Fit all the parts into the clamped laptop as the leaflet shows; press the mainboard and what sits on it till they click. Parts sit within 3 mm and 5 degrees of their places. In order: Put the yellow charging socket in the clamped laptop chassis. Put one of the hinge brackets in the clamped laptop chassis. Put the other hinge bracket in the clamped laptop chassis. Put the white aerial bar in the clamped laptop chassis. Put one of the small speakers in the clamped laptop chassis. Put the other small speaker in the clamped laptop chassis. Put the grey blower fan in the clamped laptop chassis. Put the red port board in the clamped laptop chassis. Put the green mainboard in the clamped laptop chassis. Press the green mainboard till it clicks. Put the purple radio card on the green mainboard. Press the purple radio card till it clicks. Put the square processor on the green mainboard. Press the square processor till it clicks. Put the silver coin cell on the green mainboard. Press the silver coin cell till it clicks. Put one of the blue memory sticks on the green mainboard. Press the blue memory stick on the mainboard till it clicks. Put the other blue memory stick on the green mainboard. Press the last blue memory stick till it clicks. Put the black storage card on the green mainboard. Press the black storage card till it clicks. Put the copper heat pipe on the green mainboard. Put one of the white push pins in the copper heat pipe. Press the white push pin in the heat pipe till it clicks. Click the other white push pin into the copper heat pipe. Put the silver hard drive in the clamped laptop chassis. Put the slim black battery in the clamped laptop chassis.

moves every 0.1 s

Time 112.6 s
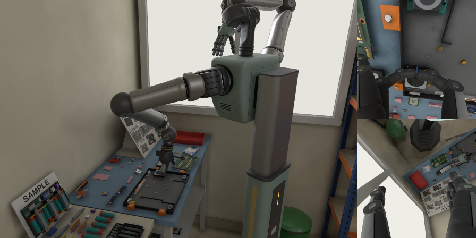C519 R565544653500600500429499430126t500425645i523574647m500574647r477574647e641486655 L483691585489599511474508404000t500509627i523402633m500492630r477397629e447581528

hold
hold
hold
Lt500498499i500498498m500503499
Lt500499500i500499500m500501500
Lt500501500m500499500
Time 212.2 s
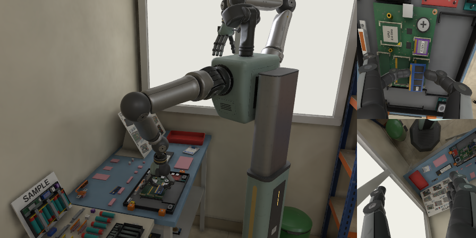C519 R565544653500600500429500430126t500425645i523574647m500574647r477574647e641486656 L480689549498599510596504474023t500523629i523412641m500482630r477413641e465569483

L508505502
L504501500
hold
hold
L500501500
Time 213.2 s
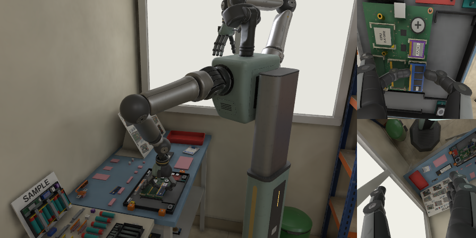C519 R566544653500600500429499430126t500425645i523574647m500574647r477574647e641486656 L481691549498600510596505473023t500523629i523410639m500482630r477409639e464572485

L500502500i500498499r500498499
Li500498499r500498499
Lt500496498m500507497
Lt500499499i500501501m500502499
Lt500501500m500499500r500501501
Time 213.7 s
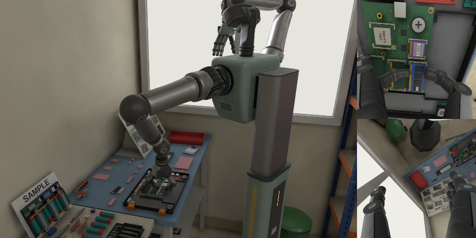C519 R565544653500600500429500430126t500425645i523574647m500574647r477574647e641486656 L481692549499600510596504473023t500523629i523407637m500482630r477407637e464572485

hold
Lt500501500m500498500
Lt500502500m500498500
Lt500504500i500502501m500496500
Lt500507500i500499499m500493500r500498499
L502500499t500505500i500496497r500491493
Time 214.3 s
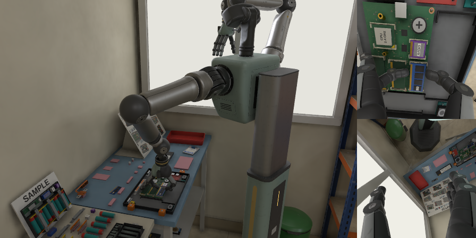C519 R565544653500600500429500430126t500425645i523574647m500574647r477574647e641486656 L481692549498600510596504473031t500527629i523409638m500477630r477408638e464572485

Lt500503500i500490492m500495500
Li500490491
Li500493494m500499500r500496497
hold
L501497500i500497497
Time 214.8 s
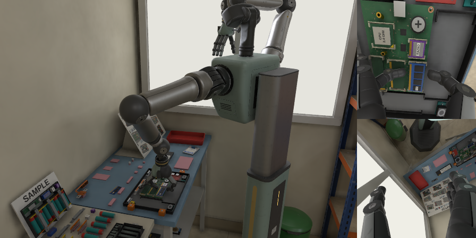C519 R565544653500600500429500430126t500425645i523574647m500574647r477574647e641486656 L481692549499600509596503473039t500530629i523402633m500473630r477399631e464572485

L501495500i500496496r500498498
L501491500
L501490500i500493494
L501493500
L501497500i500496496
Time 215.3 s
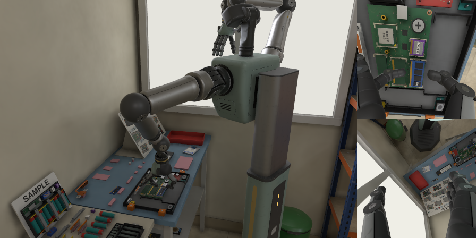C519 R565544653500600500429500430126t500425645i523574647m500574647r477574647e641486656 L481688549499600509596503473039t500530629i523398630m500473630r477399631e465570484

Li500499499
hold
Lt500498500m500502500r500498498
L501500499499500500500t500494500m500505500
L501500498498500500500t500491500m500508500
L501500498498500500500t500489500m500510500
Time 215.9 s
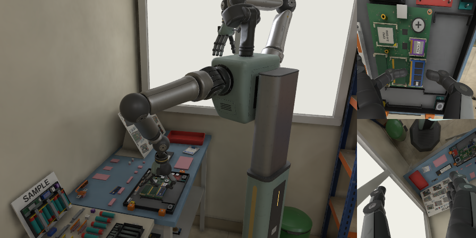C519 R565544653500600500429500430126t500425645i523574647m500574647r477574647e641486656 L481689549500600508596503473030t500525629i523397629m500477631r477400631e464571484

L501500498498500500500t500491500m500511500
L501500498497500501500t500492500m500505500
L501500498497500501500t500494500m500505500
L501500498498500500500t500503499i500501501m500503499r500498498
L501500498498500500500t500501497i500504503m500507497r500501500
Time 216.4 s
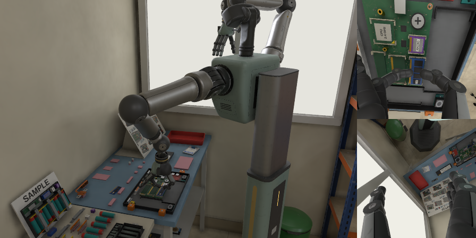C519 R565544653500600500429500430126t500425645i523574647m500574647r477574647e641486656 L481689548499600504596502473011t500516630i523397629m500487630r477400632e463572486

L501500498497500500500t500499499i500500499m500501500r500497497
L501501499t500499500i500499499
L501502499499500500500t500498500i500499500m500502500r500496496
L501504499t500499501i500499499m500499501r500496496
L501504500t500499500m500501500
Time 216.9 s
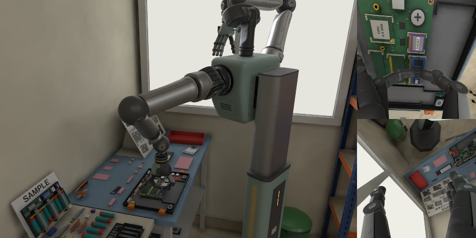C519 R565544653500600500429500430126t500425645i523574647m500574647r477574647e641486656 L481690547499600501596501473008t500516629i523398630m500490630r477402633e462574488

L502505500t500497499i500501501m500503499r500497497
L502511500t500498500i500496496m500499500r500496496
L501517499i500496496m500498501r500496496
L500516499t500501503i500497497r500495495
Lt500502503i500498498m500499503
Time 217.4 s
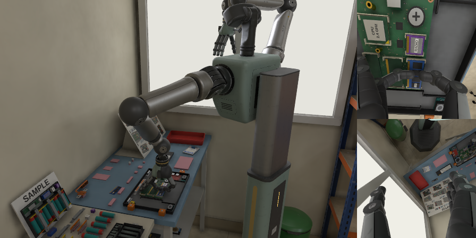C519 R566544653499600500429499430126t500425645i523574647m500574647r477574647e641486656 L482693547499600501596501472006t500513624i523400631m500489626r477402633e462575489

Lt500501503i500499499m500502502r500497497
Lt500499503i500503503m500505502r500501501
L499510499i500506505r500504503
L500501499i500508506m500504502r500506505
L499491499i500508506r500507505
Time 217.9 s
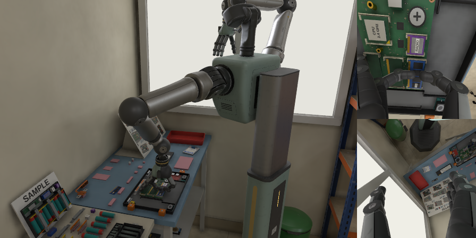C519 R566545653499600500429499430126t500425645i523574647m500574647r477574647e641486656 L481693547499600501596501473005t500514625i523402633m500491627r477404635e462575488

L495485500499503499500m500503500r500507505
L490483501499507498500t500503503i500496497m500494504r500491493
L480489503500516497500t500503502i500490492m500493504r500491493
L469495504500525496500i500492493
L460498505500531495500i500496496r500496496
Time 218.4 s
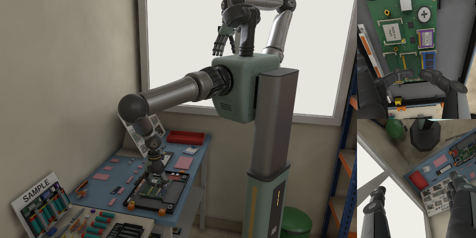C519 R566544653500600500429499430126t500425645i523574647m500574647r477574647e641486655 L472687548503600500587497451010t500515629i523399631m500487630r477401632e462572487

L458500506501532494500
L457500506502533493500r500496496
L457500505503534493500r500497498
L456499506503534494500e488504520
L458499506504534494500r500497497e487506524
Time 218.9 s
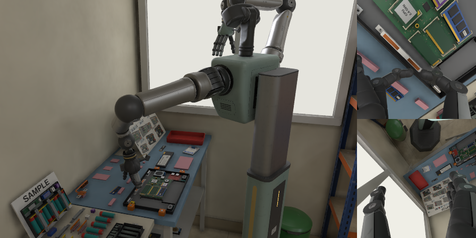C519 R565544653500600500429500430126t500425645i523574647m500574647r477574647e641486656 L449687550515599499542492410011t500516629i523398629m500486631r477399631e458574494

L458499506505533494500
L463501504504530494500
L467500504504526495500
L473501504504521496500
L483505502503514498500
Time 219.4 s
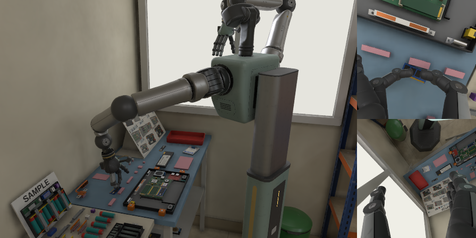C519 R565544653500600500429500430126t500425645i523574647m500574647r477574647e642486656 L429687553525597497492499400011t500516629i523398629m500486631r477397629e452579507

L491508501502508499500
hold
L501501500
hold
hold
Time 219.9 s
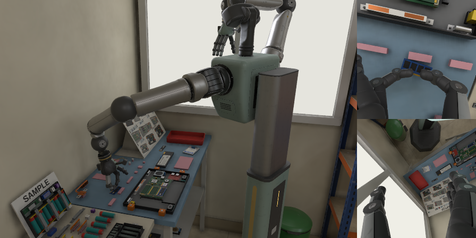C519 R565544653500600500429500430126t500425645i523574647m500574647r477574647e642486656 L426690553525597497484501401011t500516629i523398629m500486631r477397629e451580511

L501506500
L501511500
L501510500
L500506500
L501503498
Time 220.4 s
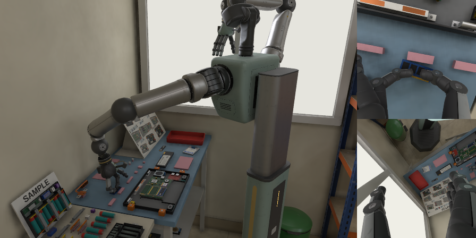C519 R565544653500600500429500430126t500425645i523574647m500574647r477574647e642486656 L426694553525597497485501401011t500515628i523398629m500486630r477397629e451582512

L501501496
L499501492
L498501489499500500500t500501501
L497501486m500499501
L497501484t500501502
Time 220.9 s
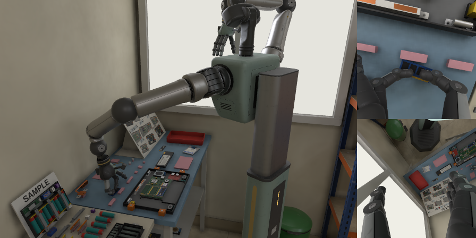C519 R565544653500600500429500430126t500425645i523574647m500574647r477574647e641486656 L425694549525597496484500401010t500515628i523398629m500487630r477397628e451582511

L497501484
L498501486r500501501
L499501490t500502502
L499501493m500499502
L500499496
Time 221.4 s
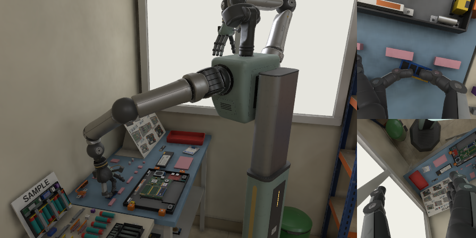C519 R566544653500600500429500430126t500425645i523574647m500574647r477574647e641486656 L423694543525597496484500401010t500514628i523398629m500486630r477397628e452581508

L501497498t500503503m500498502
L501491499
L501486499
L502488500t500500499m500500499
Lm500501499
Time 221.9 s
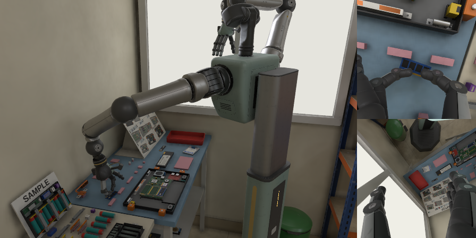C519 R565544653500600500429500430126t500425645i523574647m500574647r477574647e642486656 L423690542525597496485500401014t500517631i523398629m500485632r477397629e452579506

Lt500499498
Lt500499499
L500499500500499501500t500502500m500498500
L500499501498491503500t500505500m500495500
L500498501497481505500t500509500m500492500
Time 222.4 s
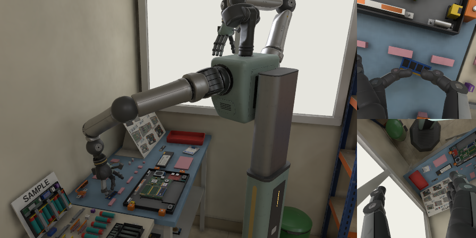C519 R565544653500600500429500430126t500425645i523574647m500574647r477574647e642486656 L423690543524597496487500401014t500517629i523398629m500485631r477397629e452579506

L501498500496474507500t500511501m500490500
L501499500496470508500t500509501m500491500
L502500500496468508500
L501500501497469508500t500503500
L501500501498469507500t500502499
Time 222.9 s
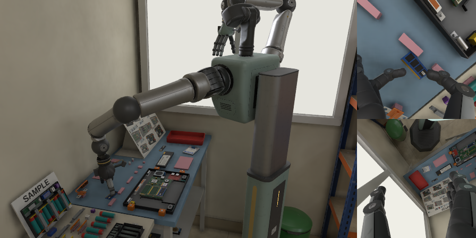C519 R565544653500600500429500430126t500425645i523574647m500574647r477574647e642486656 L422690543512599499544494410037t500528630i523398629m500473631r477397629e455577499

L502500501499468507500
L502500500499467507500
L502500500500468507500
L502501499501471507500
L502502500502476506500
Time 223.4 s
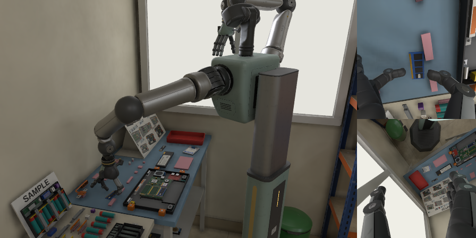C519 R565544653500600500429500430126t500425645i523574647m500574647r477574647e641486656 L423691543499600501586501450039t500529629i523398629m500472631r477397629e458575494

L501501500501486503500
hold
hold
hold
L502503501501501500500
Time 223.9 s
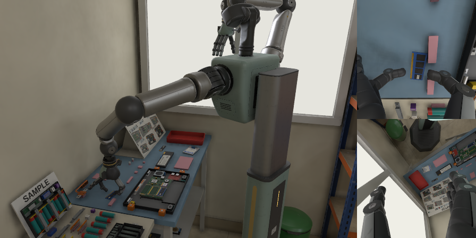C519 R565544653500600500429500430126t500425645i523574647m500574647r477574647e641486656 L422692543497600501592504461039t500529629i523398629m500472631r477397629e459575493

L503507500501502500500e498500503
L503507500
L501504501500501501500
hold
L501500499
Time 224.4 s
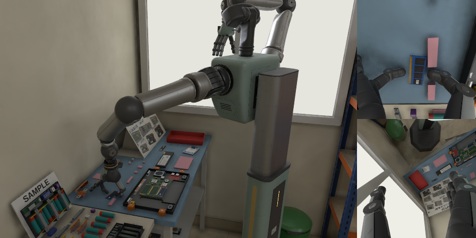C519 R565544653500600500429500430126t500425645i523574647m500574647r477574647e641486656 L423695543496600502591504459039t500529628i523398629m500472631r477397629e458576494

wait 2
Lt500498501m500502500
Lt500494501m500505500
Lm500505500
Lt500496500m500505499
Lt500498500m500505500
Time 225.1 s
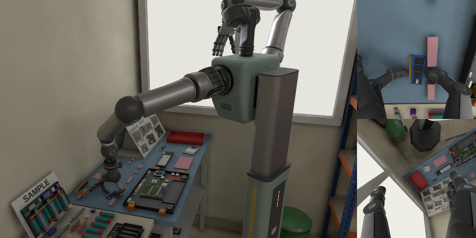C519 R565544653500600500429500430126t500425645i523574647m500574647r477574647e641486656 L423695543496600502591504459029t500524629i523398629m500477631r477397629e458576494

Lt500498500m500505500
Lt500498500m500505500
Lt500497500m500505500
Lt500501500m500501499
Lt500499499i500501502m500504498r500502501
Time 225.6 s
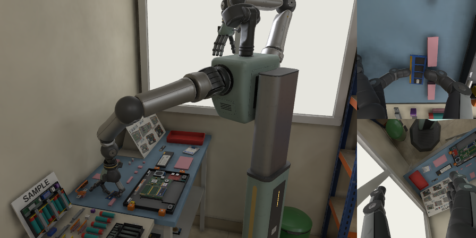C519 R565544653500600500429500430126t500425645i523574647m500574647r477574647e641486656 L423695543496600502591504459023t500523629i523398629m500482631r477397629e458576494

Lt500497498i500504504m500507496r500506505
Li500506505r500506505
Lt500495498i500508506m500508496r500506505
L501497500i500508506r500506505
L501494500i500505504r500507505
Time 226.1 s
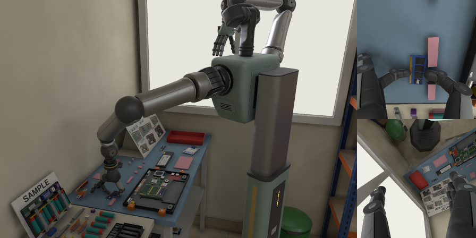C519 R565544653500600500429500430126t500425645i523574647m500574647r477574647e641486656 L423694543496600502591504459023t500523629i523407637m500482631r477405636e458575494

L502491500r500507504
L502487500i500502501r500507504
L501482500r500507504
L501481500r500507504
L501487500i500503502r500507504
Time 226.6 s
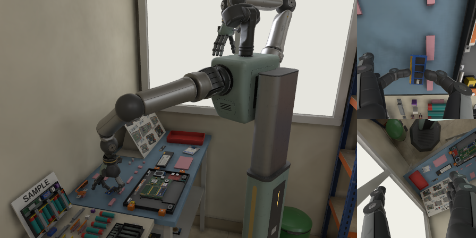C519 R565544653500600500429500430126t500425645i523574647m500574647r477574647e641486656 L423688543496600502591504459023t500523629i523412640m500482631r477415641e459572491

Li500504502r500506503
hold
L501499500
Li500497498r500495497
Li500495497
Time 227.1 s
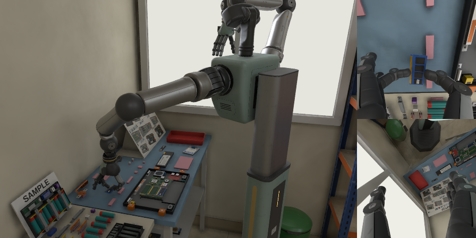C519 R565544653500600500429500430126t500425645i523574647m500574647r477574647e641486656 L423686543496600502591504459023t500523629i523415642m500482631r477421644e460572491

Li500495497r500495497
Li500495497r500495497
Li500495497r500495497
Li500495497r500495497
Li500495497r500495497
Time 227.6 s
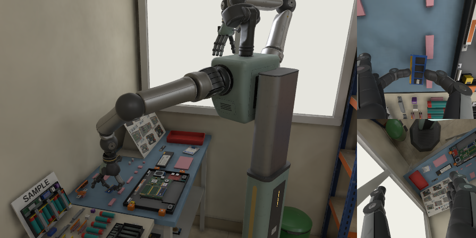C519 R565544653500600500429500430126t500425645i523574647m500574647r477574647e641486656 L423686543496600502591504459023t500523629i523408638m500482631r477413640e460572491

Li500498498r500495497
hold
hold
L512498501
L523497502500499500500
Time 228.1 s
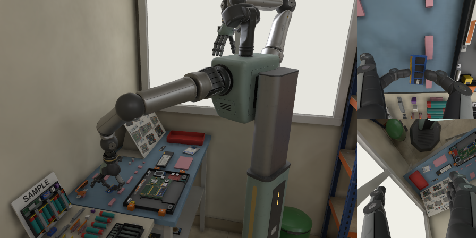C519 R565544653500600500429500430126t500425645i523574647m500574647r477574647e641486656 L424686544496600502591504459023t500523629i523409639m500482631r477408637e460572490

L535498502500497500500
L543500503501496501500
L551501504501495501500
L555501504501495501500
L554502504501495500500
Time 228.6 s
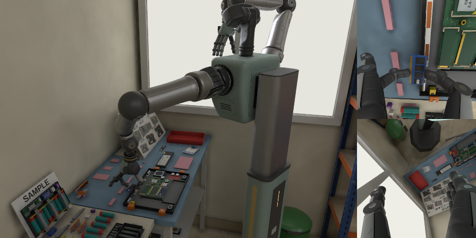C519 R566544653500600500429500430126t500425645i523574647m500574647r477574647e641486656 L447687546495600503594506466023t500523629i523409639m500482631r477408637e463569486

L550502503500495500500
L542501504500496500500
L535501503501497500500
L526503502501498500500
L518505501
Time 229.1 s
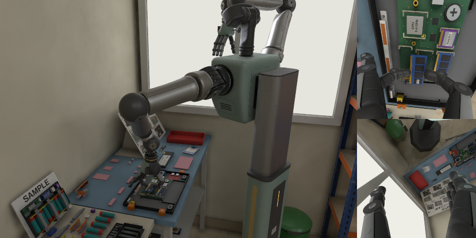C519 R565544653500600500429500430126t500425645i523574647m500574647r477574647e641486656 L468688548494600504596507472023t500523629i523409639m500482631r477408637e463571486

L509504500500499500500
hold
L501499500
hold
hold
L501501500
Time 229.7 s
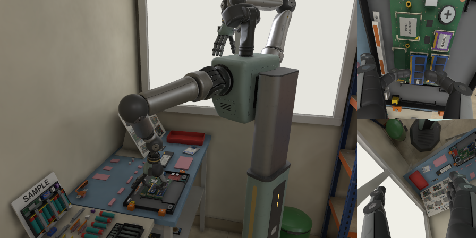C519 R565544653500600500429500430126t500425645i523574647m500574647r477574647e641486656 L470689548494600503596507473023t500523629i523409639m500482631r477408637e463572486

L501503501500501501500
L501503500
L501502500
hold
Li500498499r500495497
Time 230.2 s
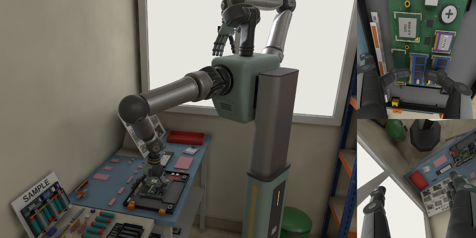C519 R565544653500600500429500430126t500425645i523574647m500574647r477574647e641486656 L470691548493600504596508472023t500523629i523409638m500482631r477408637e463573487

hold
Li500498499r500495496
Lt500496498m500506497
Lt500499499i500501500m500502499r500501500
Lt500501500i500501501m500499500r500502502
